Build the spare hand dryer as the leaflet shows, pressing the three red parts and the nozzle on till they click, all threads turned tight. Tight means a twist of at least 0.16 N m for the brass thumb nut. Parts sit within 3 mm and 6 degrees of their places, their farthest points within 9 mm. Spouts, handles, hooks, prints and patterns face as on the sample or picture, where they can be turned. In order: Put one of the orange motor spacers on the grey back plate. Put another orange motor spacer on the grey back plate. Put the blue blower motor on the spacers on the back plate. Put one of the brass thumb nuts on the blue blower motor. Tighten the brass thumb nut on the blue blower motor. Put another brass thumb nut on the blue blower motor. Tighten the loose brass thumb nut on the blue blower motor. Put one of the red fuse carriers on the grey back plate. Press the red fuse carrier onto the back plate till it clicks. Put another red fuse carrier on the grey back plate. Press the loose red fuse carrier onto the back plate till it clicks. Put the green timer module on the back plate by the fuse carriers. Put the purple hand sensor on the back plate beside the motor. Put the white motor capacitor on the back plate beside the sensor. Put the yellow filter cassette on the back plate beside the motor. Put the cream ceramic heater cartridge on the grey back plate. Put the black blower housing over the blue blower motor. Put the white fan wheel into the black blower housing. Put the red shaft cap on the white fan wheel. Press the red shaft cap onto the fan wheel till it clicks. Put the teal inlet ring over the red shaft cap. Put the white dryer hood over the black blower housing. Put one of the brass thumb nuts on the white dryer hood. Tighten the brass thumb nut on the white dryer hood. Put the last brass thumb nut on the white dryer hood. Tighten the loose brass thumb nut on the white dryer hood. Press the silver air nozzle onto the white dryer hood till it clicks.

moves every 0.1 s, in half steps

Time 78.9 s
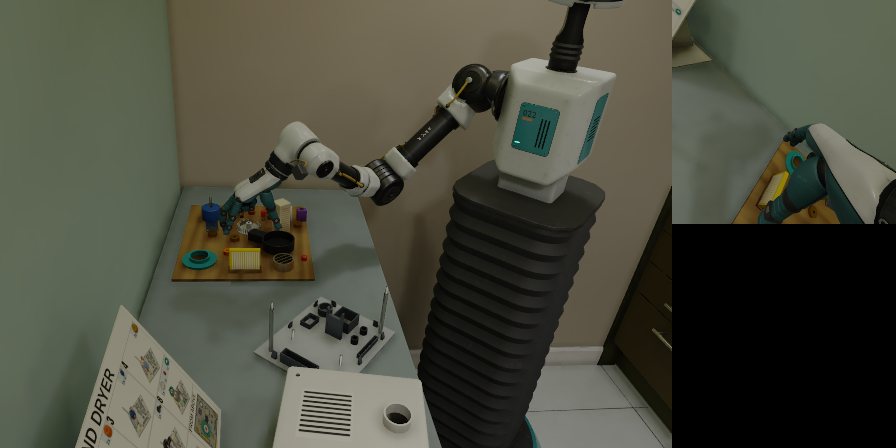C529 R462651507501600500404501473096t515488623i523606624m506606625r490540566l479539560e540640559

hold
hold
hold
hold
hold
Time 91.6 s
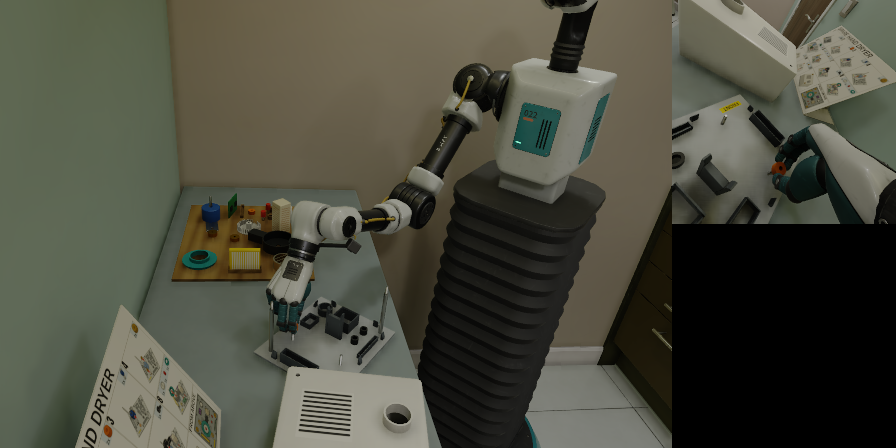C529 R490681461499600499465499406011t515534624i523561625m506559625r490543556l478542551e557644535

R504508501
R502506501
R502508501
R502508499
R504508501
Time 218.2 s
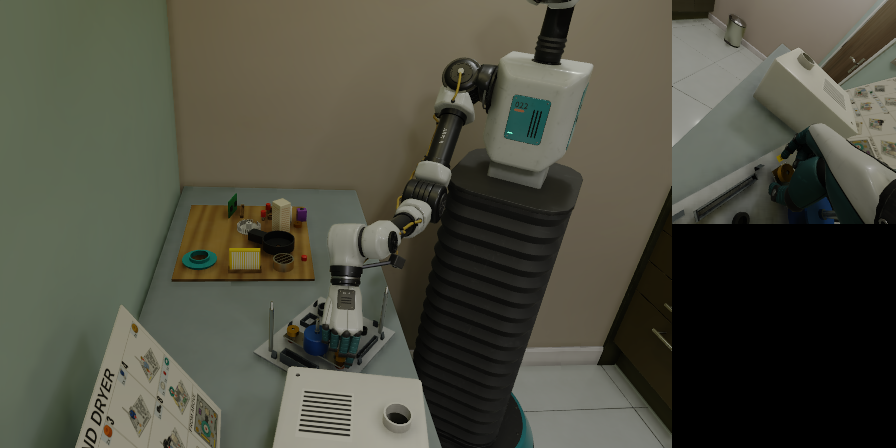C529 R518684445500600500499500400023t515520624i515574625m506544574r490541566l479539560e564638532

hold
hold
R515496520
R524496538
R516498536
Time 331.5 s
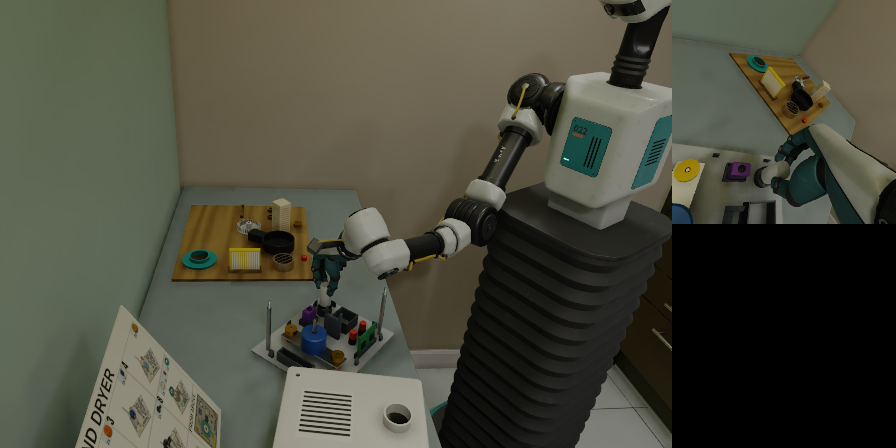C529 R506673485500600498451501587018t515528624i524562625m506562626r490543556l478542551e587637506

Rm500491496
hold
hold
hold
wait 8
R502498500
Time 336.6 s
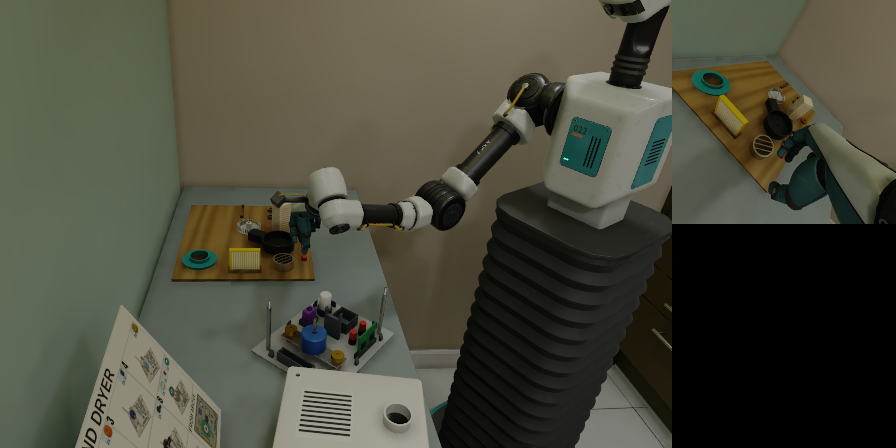C529 R491666517500600500465500594036t515521625i524572625m506573625r490541566l478539559e572637524

B512507497
B521511494
B530515491
B537519489
B542522488
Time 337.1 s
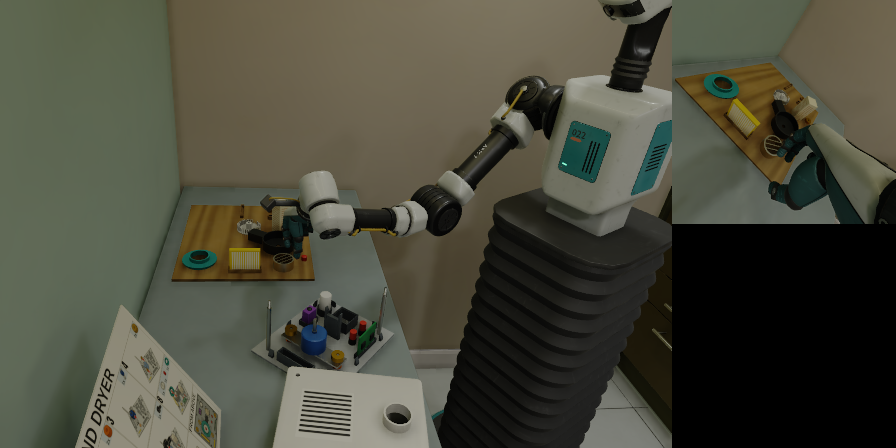C529 R485666510500600500467500594036t515521625i524572625m506573625r490541566l478539559e566637513

B544524487
B545524486
B543523487
B540521488
B534518490
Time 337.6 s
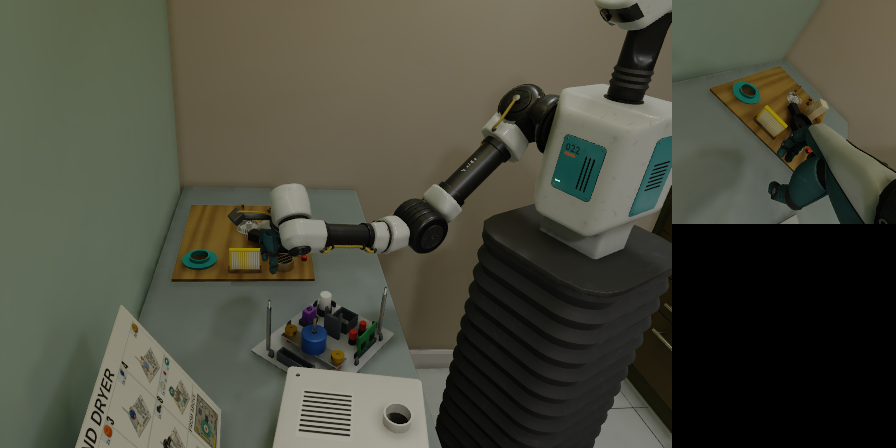C529 R473666494500600500472500596036t515521625i524572625m506573625r490541566l478539559e555637495

B527514492
B518509495
hold
hold
hold
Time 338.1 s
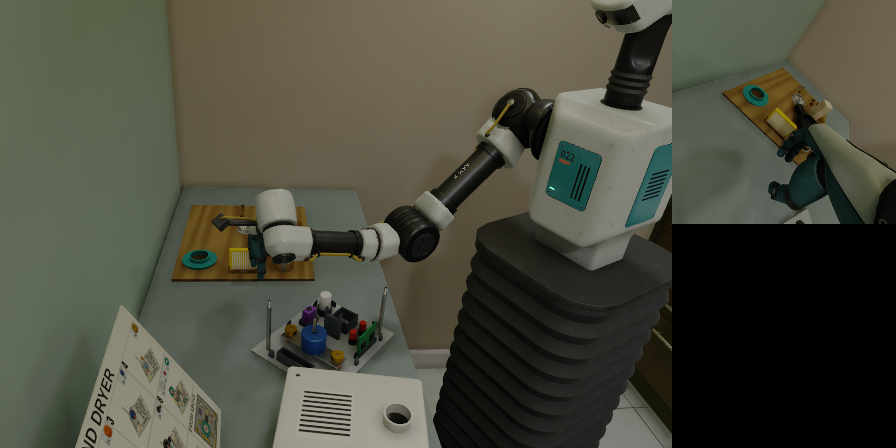C529 R469666489501600500473500596036t515521625i524572625m506573625r490541566l478539559e551637489

hold
hold
hold
hold
hold
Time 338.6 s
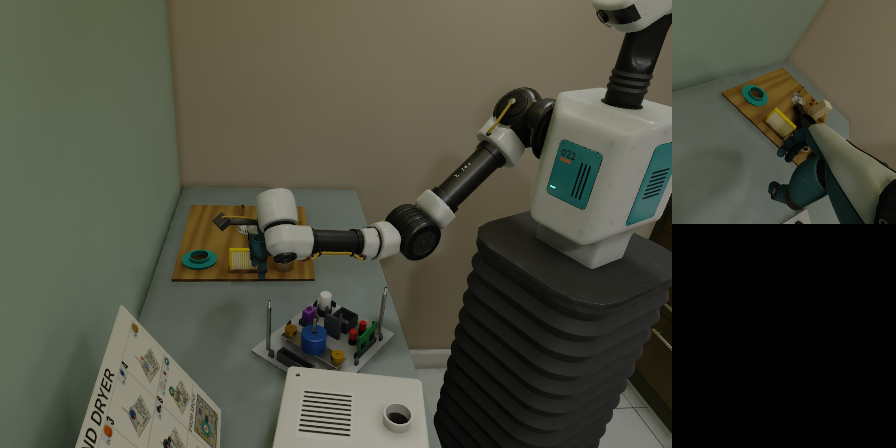C529 R469666489501600500473500596036t515521625i524572625m506573625r490541566l478539559e550637489

hold
hold
hold
R492496523500502500500t500505500i500497500m500496500
R482496550500506500500t500506500i500495500m500495500
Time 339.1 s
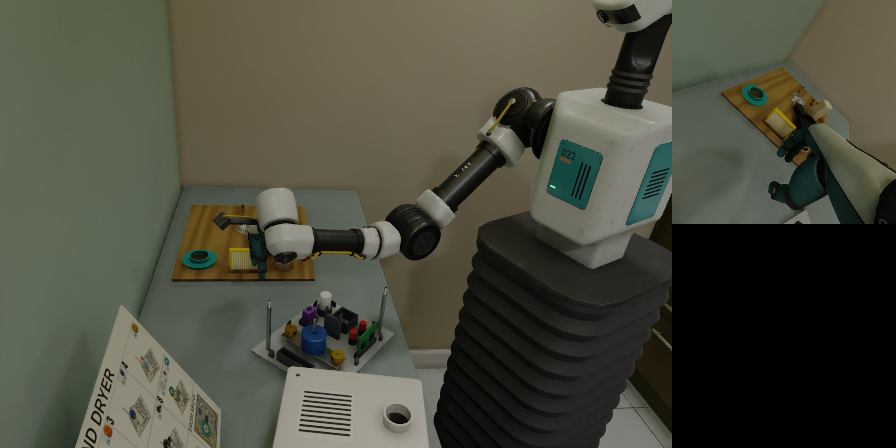C529 R469666491501600500474500596034t515522625i524572625m506572625r490541566l478539559e550637490

R470494577500510500500i500495500m500495500
R467496587500514502500t500503499i500499500m500499500
R466494591500514502500t500510498i500496499m500496499r500500498l501500499
R469496585500514500500t499500500i500499500m500499500r500499500l501500500
R474496572500512500500i500499500m500499500
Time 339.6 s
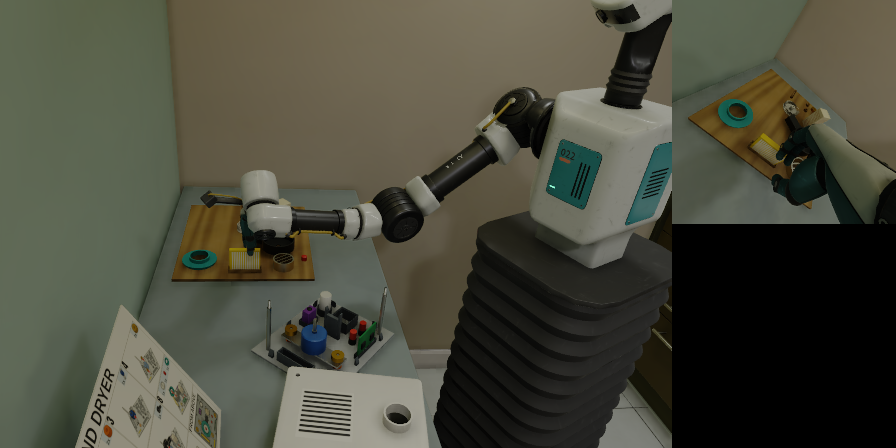C529 R460666512500600500484500599018t515532624i524566625m506566625r490540565l479539559e542632501

R477500560500510502500r500500501
R484508546t500498500
R491512531
R497510514500502500500
hold
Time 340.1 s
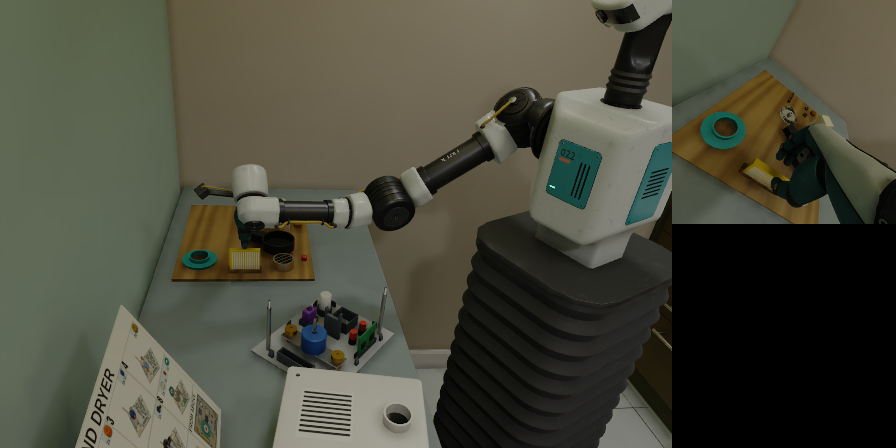C529 R456668522500600500489500599023t515528624i524566625m506566625r490540566l479539559e539629506

hold
R504496500
hold
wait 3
R504494500
hold
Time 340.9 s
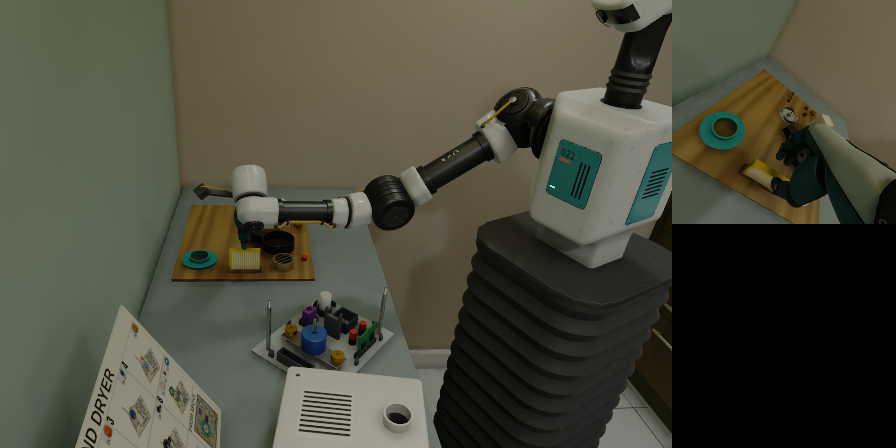C529 R456668522500600500489500599023t515528624i524566625m506566625r490540566l479539559e539629506

hold
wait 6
R504506500
R504518500
R504526500
R504524500
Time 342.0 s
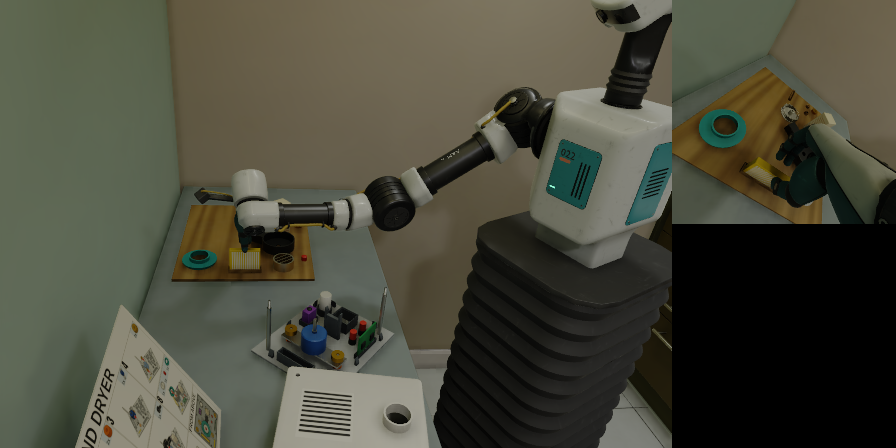C529 R456672522500600500489500599023t515528624i524566625m506566625r490540566l479539559e539630506

R504520500
R504516498
hold
hold
hold
Rt500505500i500496500m500495500
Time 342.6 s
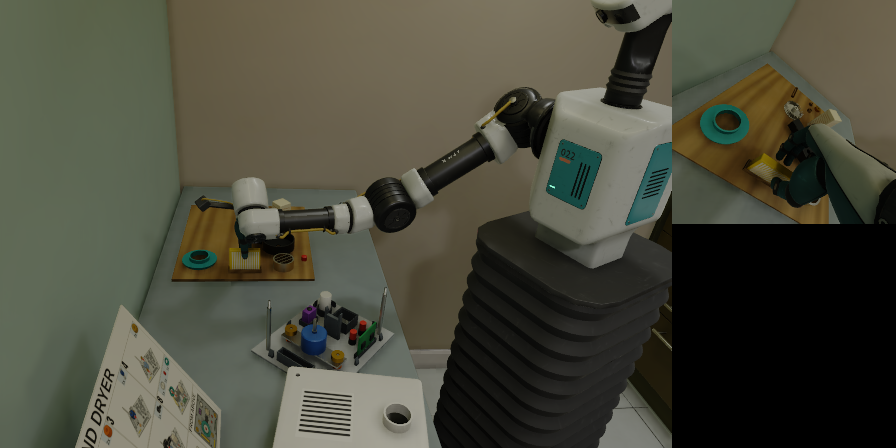C529 R456676522500600500489500599023t515528624i524566625m506566625r490540566l479539559e540630506

hold
Ri500496500m500495500
Rt500504500i500495500m500495500
Rt500504500m500495500
Rt500504500i500495500m500495500
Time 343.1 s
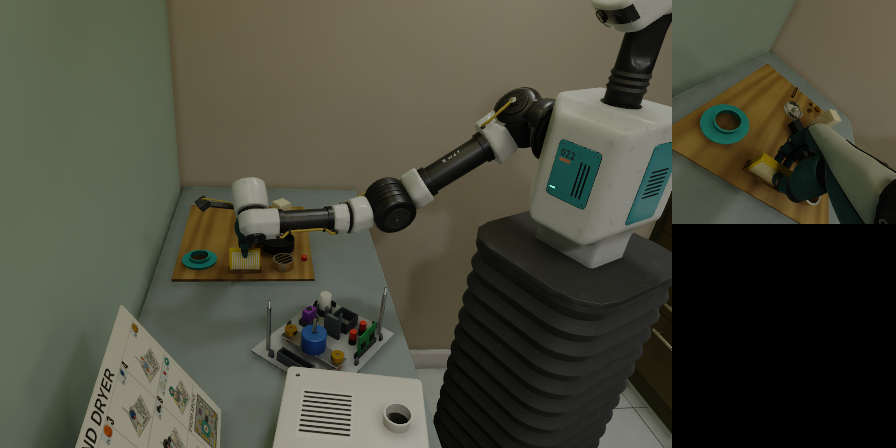C529 R456676522500600500489500599010t515534624i524559625m506559625r490540566l479539559e540630506

Rt500499500i500495500m500499500
R502498500i500495500
Rt501509498i499497499m500496498r500500499
Rt502519494i498496497m500492496r500500497l500500498
Rt503525491i498493496m499490495
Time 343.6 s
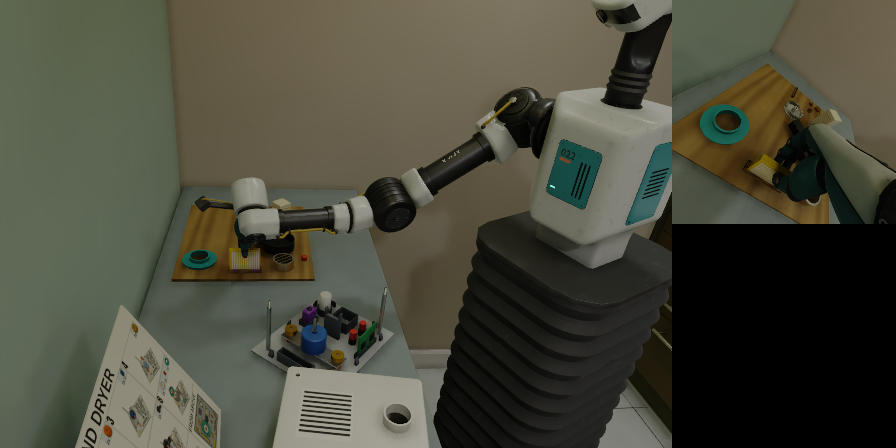C529 R456676522500600500489500599007t515535624i523557625m506557625r490540565l479539559e540630506

Rt502522491i498491496r500500497l501500497
Rt502521492i499490496m499489495r500500497
Rt502520492r500500497l501500498
R504496500r500500497l500500498
hold
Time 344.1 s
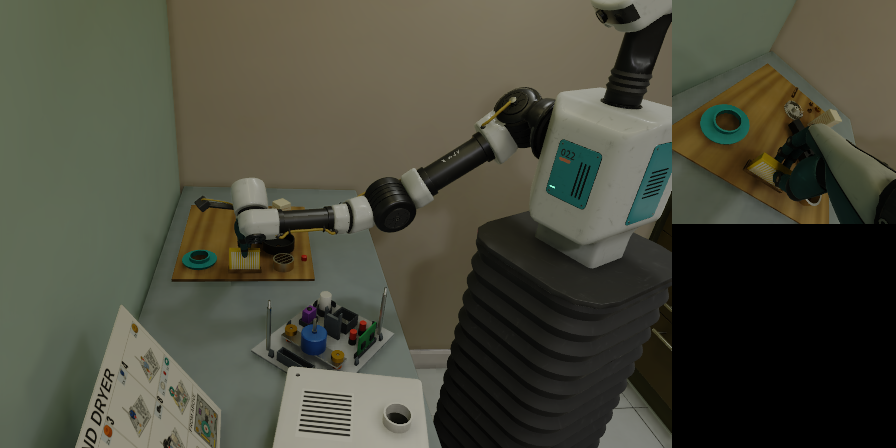C529 R456676522500600500489500599006t515536624i524557625m506557625r490540560l479540555e540630506

Rr500500497l500500498
hold
Rr500501498l500501498
hold
R504484498502498500500
R503464494502496500500r499501499l500501499
R506454473500484500500
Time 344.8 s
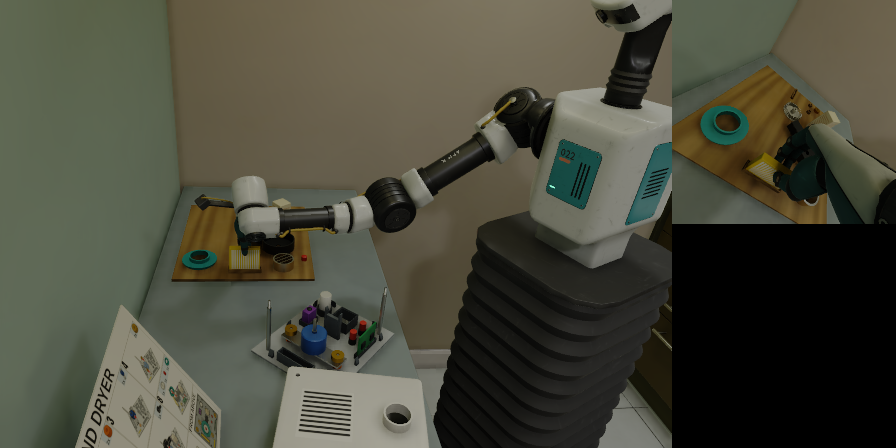C529 R456673522500600500488500599006t515536624i524557625m506557625r490541558l479541552e540630506

R510460447500464500500
R514476427500446500500r500501499l500501499
R514486425500438500500
R512490431500438500500
R511490437500438500500
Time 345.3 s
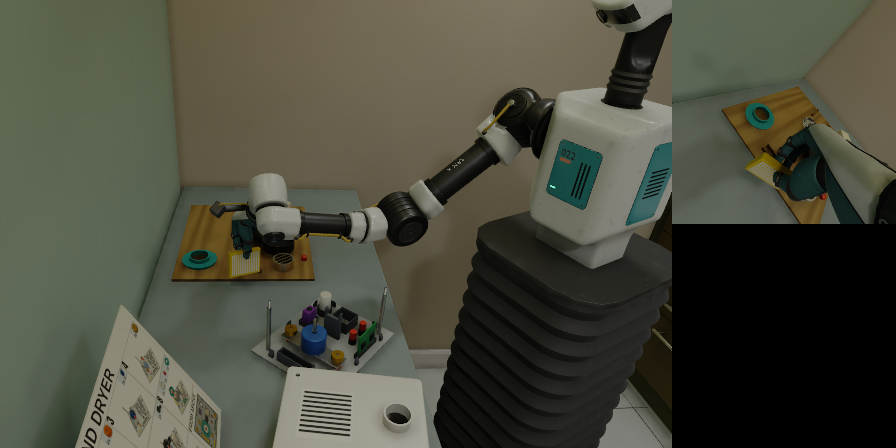C529 R458668506500600500448500586006t515536624i524557625m506557625r490542556l478542551e548638504

R511490439500438500500
R511490437500436500500
R510490433498438500500
R510490431498438500500
R512490431500444500500
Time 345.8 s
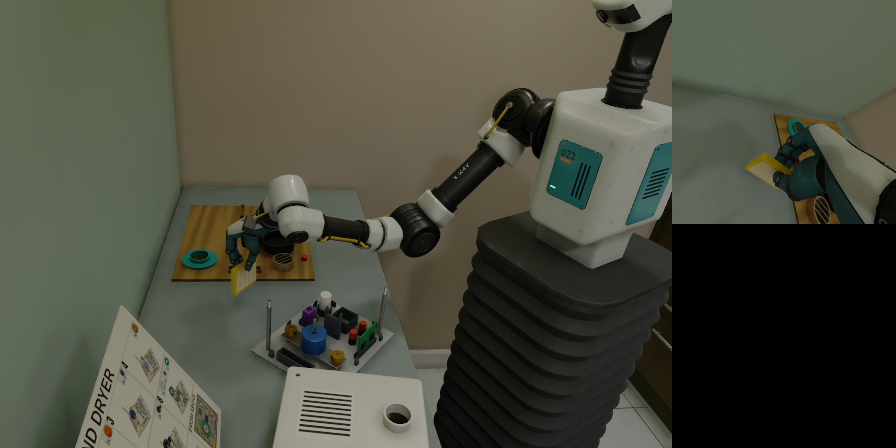C529 R460666491501600500412500547006t515536624i524557625m506557625r490542556l478542551e554644502

R512490435500454502500
R510490451500470502500
R506494473
hold
hold
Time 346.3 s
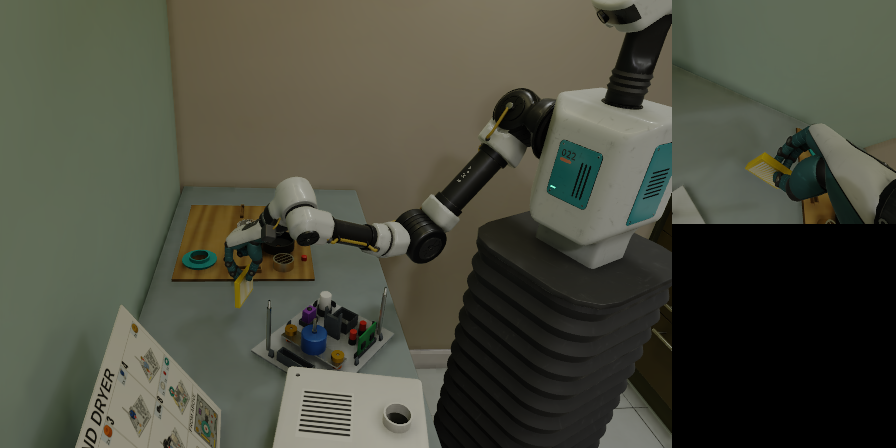C529 R461665481500600501403500525006t515536624i524557625m506557625r490542556l478542551e557645498

R502496500498500500500
hold
R504496500
B499501500
B491504500
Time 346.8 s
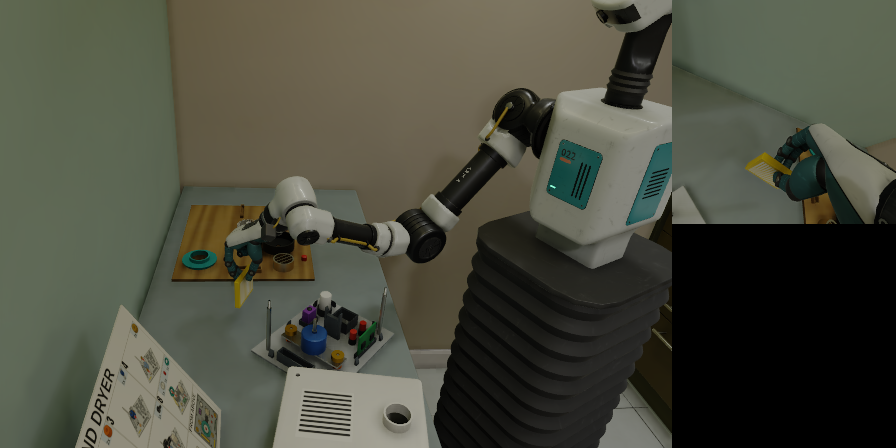C529 R461665481500600500403500525006t515536624i524557625m506557625r490542556l478542551e557645499

B478511500
B464517500
B455522500
B454522500
B461518500
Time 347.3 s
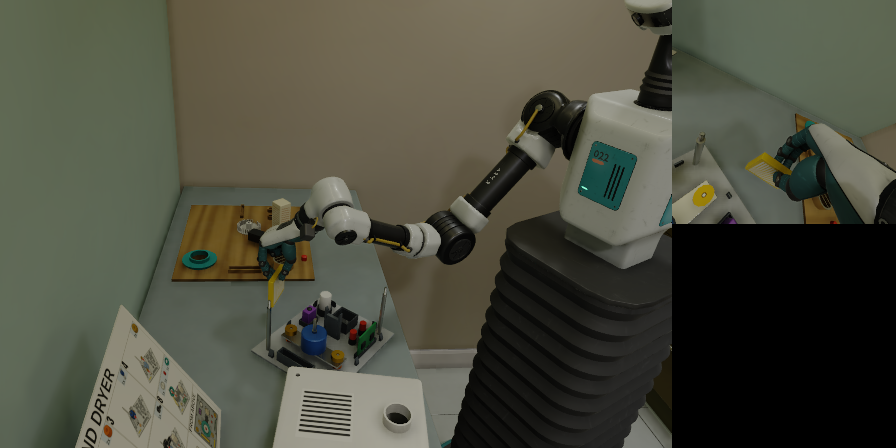C529 R482664482499600500403499525006t515536624i524557625m506557625r490542556l478542551e577645501

Rt503520493m499488494r500501499 B476511500
hold
hold
hold
hold
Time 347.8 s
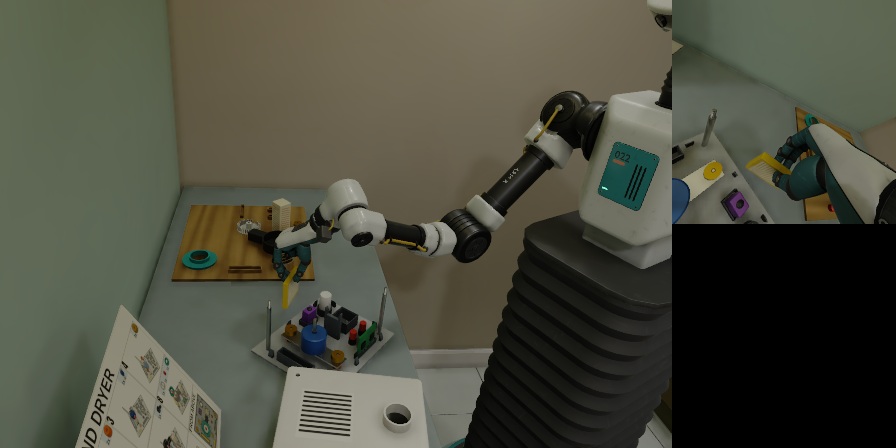C529 R486666483500600500403500525006t516536624i524557625m506556625r490543555l478542551e582644501

hold
hold
hold
hold
hold
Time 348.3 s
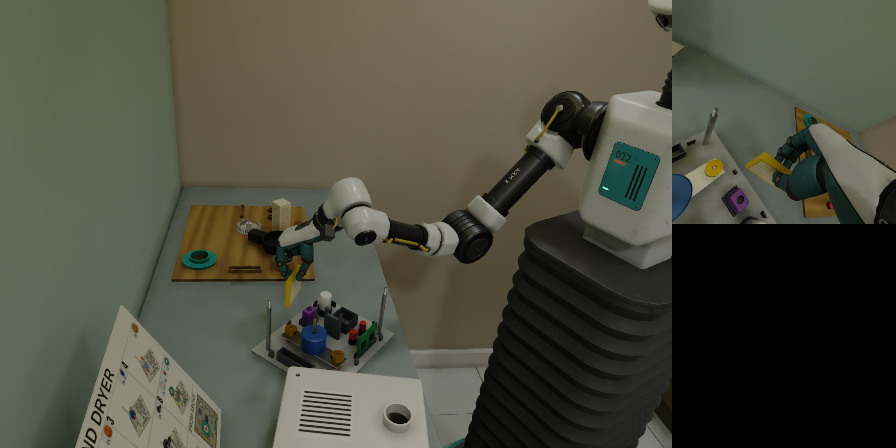C529 R488665483500600500403500525006t516536624i524557625m506556625r490543555l478542551e583645501

hold
hold
R508488473500486500500
R512480447500472500500
R512474427500456500500
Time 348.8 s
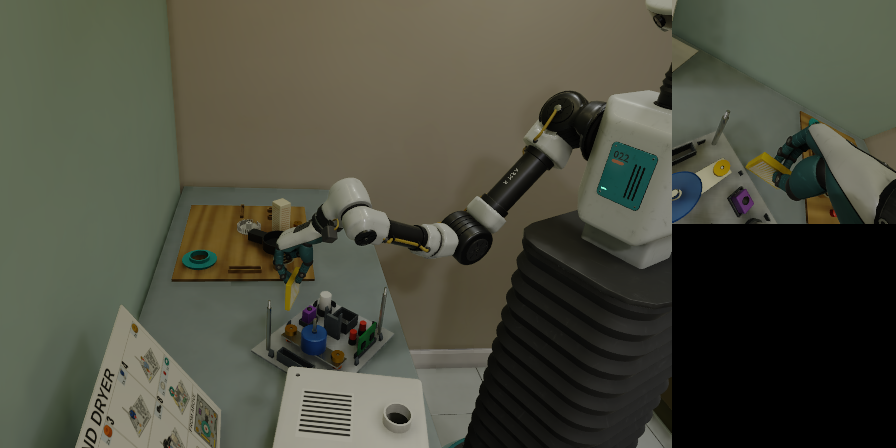C529 R488664478500600500401500517006t516536624i524557625m506556625r490543555l478542551e583644499

R510474427500448500500
R510476431500442500500
R511476435498440500500
R511476437498440500500
R511478439498440500500
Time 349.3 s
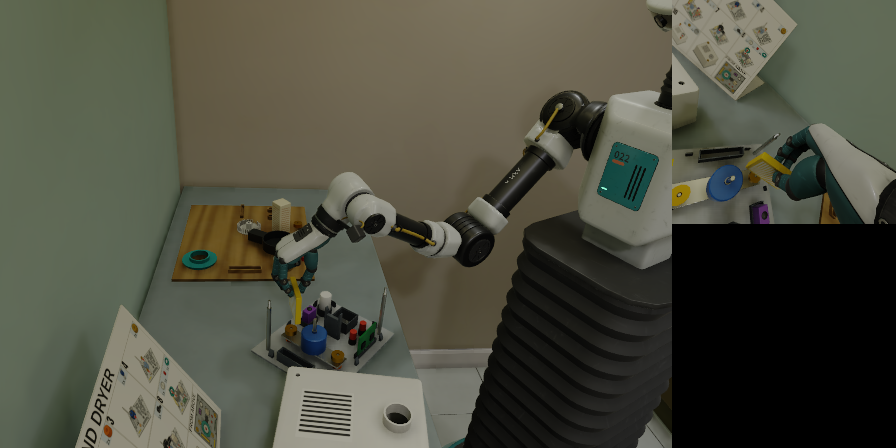C529 R490659461500600500405500469006t516536624i524557625m506556625r490543555l478542551e582642494

R511478437500440500500t502521492
R511480435500442500500
R510492431498442500500
R510508431498444500500
R510532449500458500500
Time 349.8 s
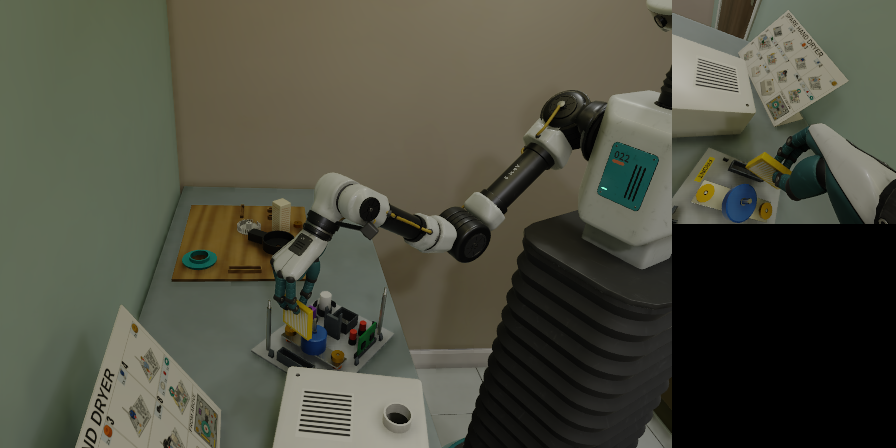C529 R492657445501600500432500426006t516536624i524557625m506556625r490543555l478542551e577636488

R507546469500474502500
R505550490
R504540498498496500500
R502522502
hold
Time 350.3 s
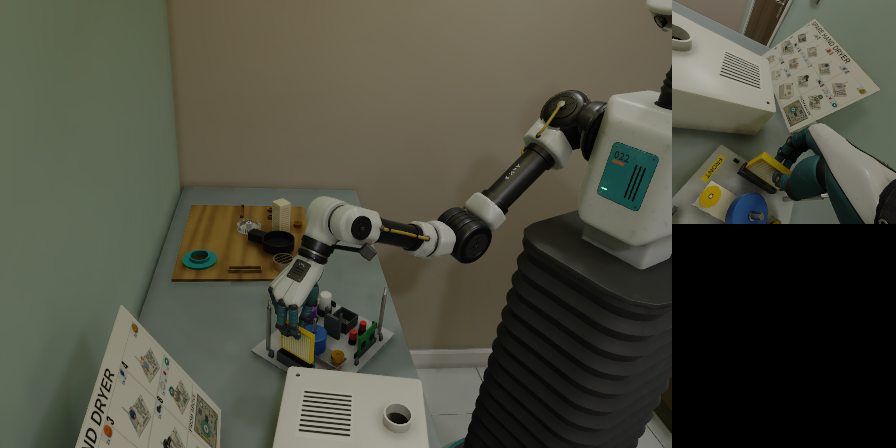C529 R493668441501600500442500419006t516536624i524557625m506556625r490543555l478542551e577636488

hold
R504496498
hold
hold
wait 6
R502500500502498504500
